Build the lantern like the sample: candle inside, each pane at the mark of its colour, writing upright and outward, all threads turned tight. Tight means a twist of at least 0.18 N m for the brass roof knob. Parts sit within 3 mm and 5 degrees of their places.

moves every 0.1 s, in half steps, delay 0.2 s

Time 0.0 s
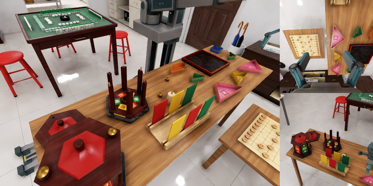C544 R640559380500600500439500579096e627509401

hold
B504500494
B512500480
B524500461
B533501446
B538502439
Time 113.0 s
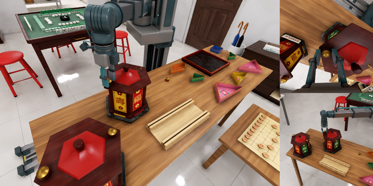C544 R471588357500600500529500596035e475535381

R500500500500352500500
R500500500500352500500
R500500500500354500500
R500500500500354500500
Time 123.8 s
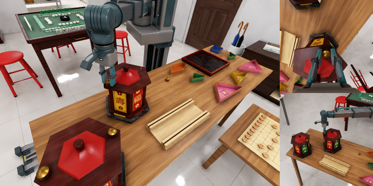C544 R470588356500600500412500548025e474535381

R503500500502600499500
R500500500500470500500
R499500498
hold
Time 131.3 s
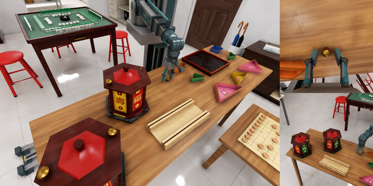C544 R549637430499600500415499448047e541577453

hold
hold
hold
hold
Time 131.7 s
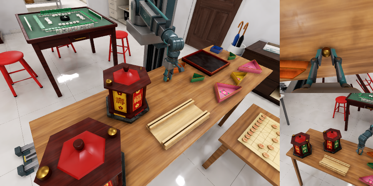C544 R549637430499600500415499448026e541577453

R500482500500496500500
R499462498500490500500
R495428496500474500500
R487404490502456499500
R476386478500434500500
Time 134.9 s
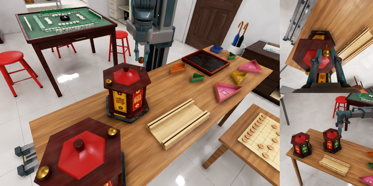C544 R503578387500600500598500479026e503527412

R500514500
R502514499
R502514499
R503514500
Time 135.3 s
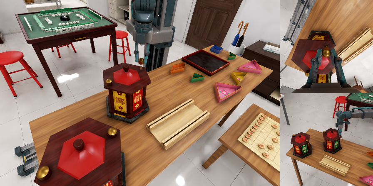C544 R503580387500600500598500479026e503528412

R501514502
R500514500
R500514500
R500516500
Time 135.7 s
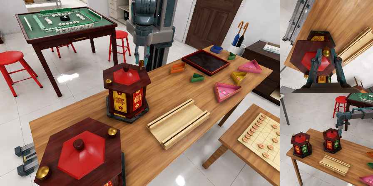C544 R503582387500600499598500479026e504530412

R500514500
R500514500
R500514500
R500514500
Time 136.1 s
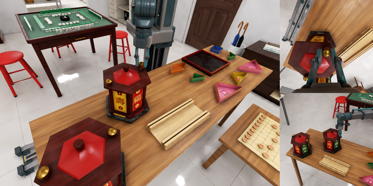C544 R503585387500600500598500479026e504533412

R500512500
R500508500
R500500500
hold
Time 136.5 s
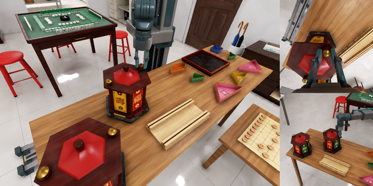C544 R503587387500600499598500479026e503534412

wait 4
R500500500500524500500
R500500500500552500500
R500500500500590500500
R500500500500618500500
R500500500500636500500
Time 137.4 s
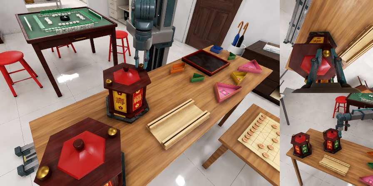C544 R503587387500600499595500469026e503534412

R500500500500644500500
R500500500500646500500
R500500500500648500500
R500500500499648498500
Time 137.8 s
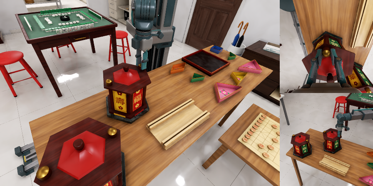C544 R503587387500600500552500414026e504534412

R500500500499648498500
R500500500499648498500
R500500500499648498500
R500500500500648500500
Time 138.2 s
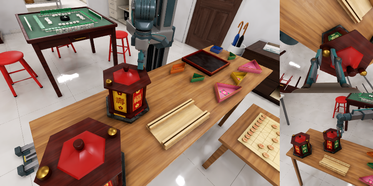C544 R503587387500600500471500404026e504535412

R500500500500648500500
R500500500500648500500
R500500500500648500500
R499500498500648500500
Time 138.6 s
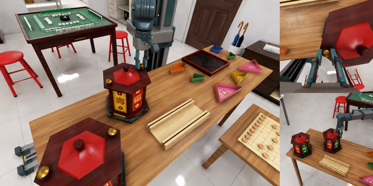C544 R503587387500600500410500457026e504535412

R499500498500648500500
R499500498499648498500
R499500498499648498500
R499500498499648498500
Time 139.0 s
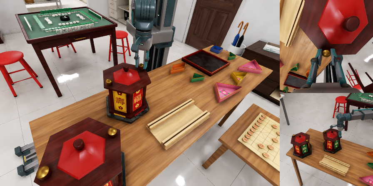C544 R503587387500600500408500539026e504535412

R499500498500648500500
R499500498500648500500
R499500498500648500500
R499500498500646500500
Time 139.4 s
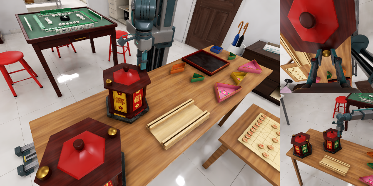C544 R503587387500600500467500594026e504535412

R500500500498646501500
R500500500498648501500
R500500500500644500500
R498500501500626500500
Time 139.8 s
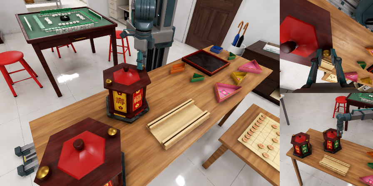C544 R503587387500600500547500588026e504535412

R498500501500596500510
R498500501500540500509
R500500500500482500500
R500500500500424500500
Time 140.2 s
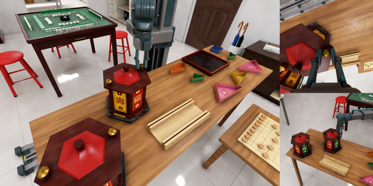C544 R503587387500600500594500534026e503535412

R502500499500384500500
R500500500500364500500
R500500500500356500500
R500500500500354500500
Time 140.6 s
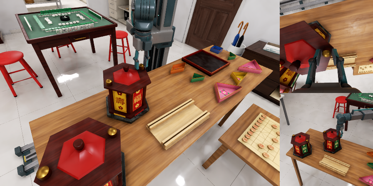C544 R503587387500600500582500557035e503535412

R500500500500352500500
R500500500500352500500
R500500500500352500500
R500500500500352500500
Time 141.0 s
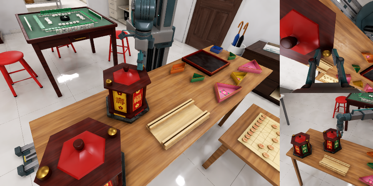C544 R503587387500600500514500599035e503535412

R500500500500352500500
R500500500500352500500
R500500500500352500500
R500500500500352500500
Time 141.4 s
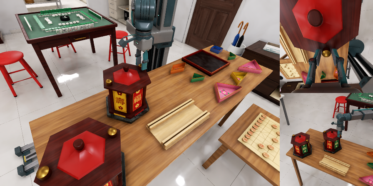C544 R503587387500600500436500577035e503535412

R500500500500352500500
R500500500500354500500
R500500500500354500500
R500500500500352500500
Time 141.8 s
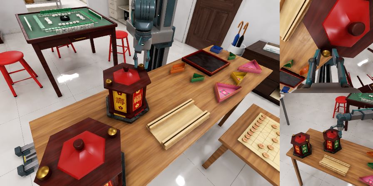C544 R503587387500600500400500503035e503535412

R500500500500352500500
R500500500498352501500
R500500500498352501500
R500500500498352501500
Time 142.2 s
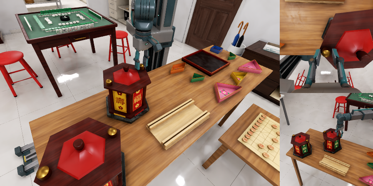C544 R503587387500600500430500428035e503535412

R500500500501352502500
R500500500501352502500
R500500500500352500500
R500500500500352500500
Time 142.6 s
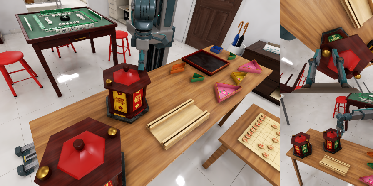C544 R503587387500600499507499400035e503535412

R500500500500356500500
R500500500500376500500
R500500500500400500500
R500500500500438500500
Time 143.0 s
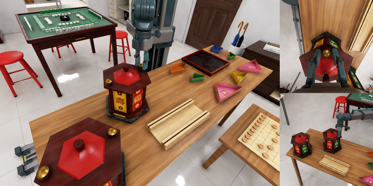C544 R503587387500600500579500438035e503535412

R500500500500468500500
hold
hold
hold
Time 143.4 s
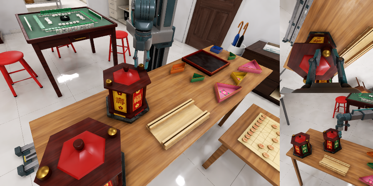C544 R503587387500600500598500478035e503535412

hold
R500500500500524500465
R500500500500552500500
R500502500500590500500
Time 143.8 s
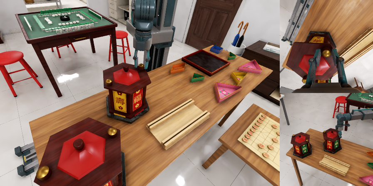C544 R503587387500600500598500479035e503535412

R500502500500618500500
R500502500500638500500
R500502500500644500500
R500502500500648500500
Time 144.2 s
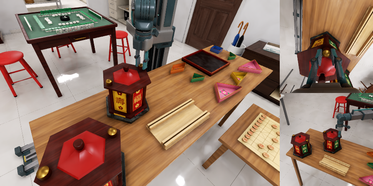C544 R503587387500600500575500434026e503535412

R500502500500648500500
R500502500500648500500
R500502500500648500500
R500502500500648500500
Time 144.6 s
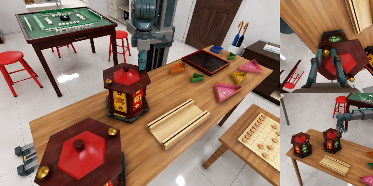C544 R503587387500600500502500400026e504535412

R500502500500648500500
R500502500500648500500
R500502500500648500500
R500502500500648500500
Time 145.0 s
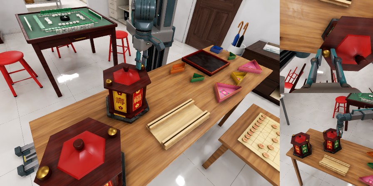C544 R503587387500600500427500431026e504535412

R500502500500648500500
R500502500500648500500
R500502500500648500500
R500502500500648500500
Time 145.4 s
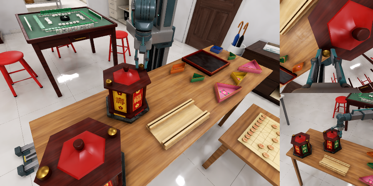C544 R503587387500600500400500508026e504535412

R500502500500648500500
R500502500500648500500
R500502500500646500500
R500502500500646500500
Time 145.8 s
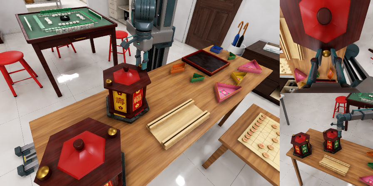C544 R503587387500600500439500580026e504535412

R500502500500648500500
R500502500500648500500
R500502500500648500500
R500502500500648500500
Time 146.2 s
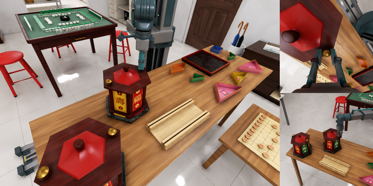C544 R503587387500600500518500598026e503535412

R500502500500644500500
R500502500500626500500
R500502500500596500510
R500502500500540500509
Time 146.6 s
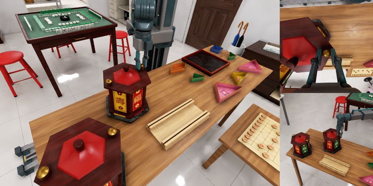C544 R503587387500600500585500553026e503535412

R500502500500482500500
R500500500500424500500
R500500500500384500500
R500500500500362500500
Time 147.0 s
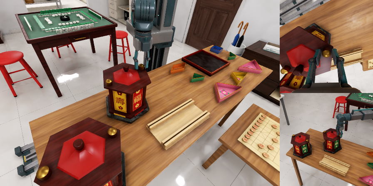C544 R503587387500600500593500536035e503535412

R500500500500356500500
R500500500500354500500
R500500500500352500500
R500500500498352501500
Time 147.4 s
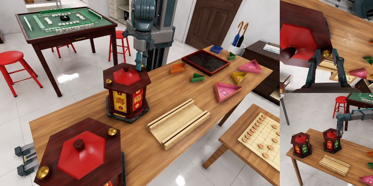C544 R503587387500600500544500590035e503535412

R500500500500352500500
R500500500500352500500
R500500500500352500500
R500500500500352500500
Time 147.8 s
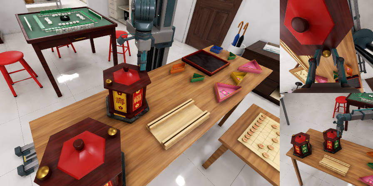C544 R503587387500600500463500593035e503535412

R500500500500352500500
R500500500500352500500
R500500500500354500500
R500500500500354500500
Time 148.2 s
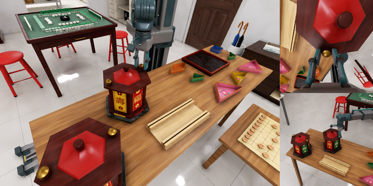C544 R503587387500600500406500534035e503535412

R500500500498352501500
R500500500498352501500
R500500500498352501500
R500500500501352502500
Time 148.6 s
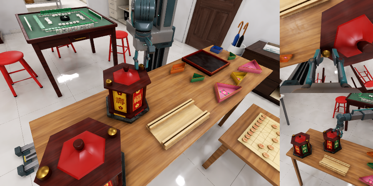C544 R503587387500600500412500453035e503535412

R500500500501352502500
R500500500501352502500
R500500500500352500500
R500500500500352500500
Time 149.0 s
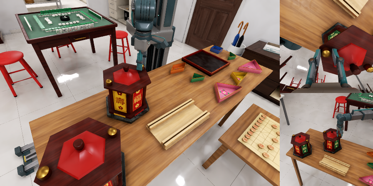C544 R503587387500600500476500403035e504535412

R500500500500352500500
R500500500500354500500
R500500500500356500500
R500500500500374500500
